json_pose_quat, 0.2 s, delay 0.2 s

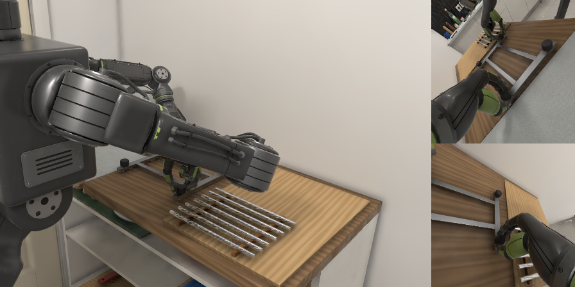R 379 -77 36, 0 0 -100, 91 -43 0, 19, tips 16 29 124, 24 63 126, 6 64 125, -10 43 56, -22 42 51. L 551 154 32, -1 -1 -100, 34 94 -1, 19, tips 15 -30 124, 24 -65 126, 6 -63 125, -10 -43 56, -22 -42 51. Base. Camera -285 -731 524, 72 59 -37, 65 -76 4
{"right": {"position": [0.379, -0.077, 0.036], "rotation": [0.000, 0.844, 0.536, 0.001], "gripper": 0.019, "thumb": [0.016, 0.029, 0.124], "index": [0.024, 0.063, 0.126], "middle": [0.006, 0.064, 0.125], "ring": [-0.010, 0.043, 0.056], "little": [-0.022, 0.042, 0.051]}, "left": {"position": [0.551, 0.154, 0.032], "rotation": [0.003, -0.174, -0.985, 0.004], "gripper": 0.019, "thumb": [0.015, -0.030, 0.124], "index": [0.024, -0.065, 0.126], "middle": [0.006, -0.063, 0.125], "ring": [-0.010, -0.043, 0.056], "little": [-0.022, -0.042, 0.051]}, "base": [0.000, 0.000, 0.000]}

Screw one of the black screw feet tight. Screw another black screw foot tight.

{"right": {"position": [0.379, -0.078, 0.036], "rotation": [0.000, 0.843, 0.538, -0.001], "index": [0.024, 0.064, 0.127], "middle": [0.006, 0.065, 0.125], "ring": [-0.010, 0.042, 0.056], "little": [-0.021, 0.042, 0.051]}, "left": {"position": [0.551, 0.154, 0.033], "rotation": [0.003, -0.173, -0.985, 0.002], "thumb": [0.015, -0.029, 0.124], "index": [0.024, -0.066, 0.126], "middle": [0.006, -0.064, 0.125], "little": [-0.021, -0.041, 0.051]}}
